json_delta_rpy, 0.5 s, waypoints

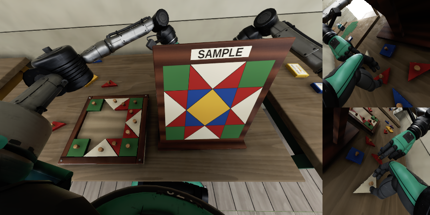R 603 -91 49, 0 -1 -100, -13 99 -1, 29, tips 15 25 124, 24 69 125, 6 69 125, -10 40 66, -21 39 60. L 576 49 51, 0 -1 -100, 19 98 0, 28, tips 15 -25 124, 24 -69 125, 6 -69 125, -10 -41 66, -21 -40 59. Base. Head 14 45. Camera 168 20 402, 51 18 -84, 24 -97 -5

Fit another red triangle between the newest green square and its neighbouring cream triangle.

{"right": {"position": {"x": 0.4, "y": -0.7, "z": -0.3}, "thumb": {"thumb_x": 0.4, "thumb_y": -0.6, "thumb_z": 0.0}, "index": {"index_x": 0.1, "index_y": 0.6, "index_z": 0.0}, "middle": {"middle_x": 0.0, "middle_y": 0.1, "middle_z": 0.0}, "ring": {"ring_x": 0.0, "ring_y": 0.0, "ring_z": 0.2}, "little": {"little_x": 0.4, "little_y": 0.0, "little_z": 0.0}}, "left": {"position": {"x": 2.2, "y": 1.5, "z": -17.0}, "grip": 0.19, "thumb": {"thumb_x": 0.0, "thumb_y": -5.0, "thumb_z": 0.0}, "index": {"index_x": 0.0, "index_y": 5.0, "index_z": 0.0}, "middle": {"middle_x": 0.0, "middle_y": 5.0, "middle_z": 0.0}, "ring": {"ring_x": -0.1, "ring_y": 0.8, "ring_z": -0.9}, "little": {"little_x": 0.3, "little_y": 0.0, "little_z": 0.2}}, "base": {"forward": 0.0, "left": 0.1, "turn_left": 0.0}}
